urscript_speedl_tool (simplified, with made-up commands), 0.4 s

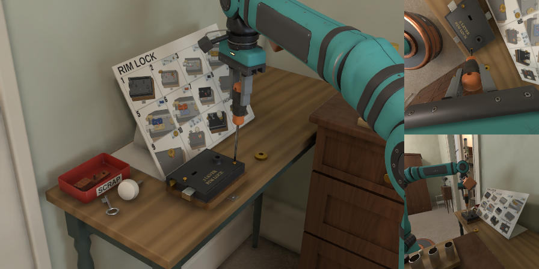R 88 496 1035, 0 100 0, -53 0 85, 31. Base. Camera 725, 0 50 87, 100 -1 0

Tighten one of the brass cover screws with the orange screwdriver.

speedl(in_tool([0.001, 0.009, 0.001, 0.00, 0.02, -2.04]), a=5)
rq_move(254)
set_base([0.000, 0.000, 0.000])
